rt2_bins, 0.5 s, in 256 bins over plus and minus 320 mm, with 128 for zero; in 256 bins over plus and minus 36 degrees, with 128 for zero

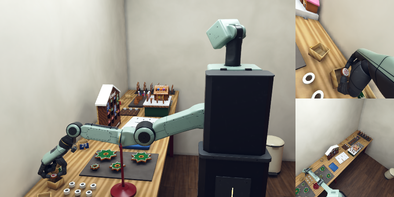R -60 823 899, 1 0 -100, -43 90 0, 16, tips 22 32 129, 23 81 130, 8 53 80, -13 50 71. Base. Camera -1072 160 1611, 95 17 -28, 17 -98 -2

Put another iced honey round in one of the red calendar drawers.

0 128 128 124 128 128 128 216 128 127 128 128 129 128 128 128 128 128 128 128 128 128 128
